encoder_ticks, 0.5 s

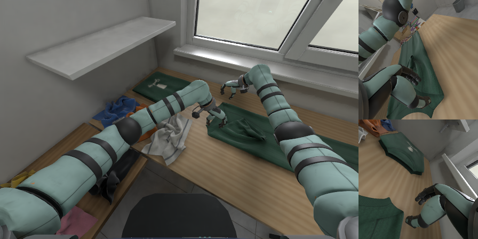R joints 59 34 -13 51 83 -84 -11, 669 -275 927, 1 0 -100, 78 62 0, 40, tips 13 13 104, 17 65 105, 3 66 105. L joints 71 3 -48 63 99 -85 -15, 457 -167 928, 0 -1 -100, 17 98 -1, 40, tips 13 -13 104, 17 -66 105, 3 -66 105. Torso joints 267. Base. Head 0 46. Camera 128 0 1387, 62 0 -79, 0 -100 0
2720,2433,1899,2629,2994,1097,1922,40,13,13,104,17,65,105,3,66,105,2861,2081,1502,2770,3180,1081,1873,40,13,-13,104,17,-66,105,3,-66,105,267,0,0,2048,2048,2569

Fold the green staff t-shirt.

2705,2415,1898,2593,2972,1148,1877,40,13,13,104,17,65,105,3,66,105,2831,2065,1494,2736,3154,1110,1822,40,13,-13,104,17,-66,105,3,-66,106,267,0,0,2048,2048,2569
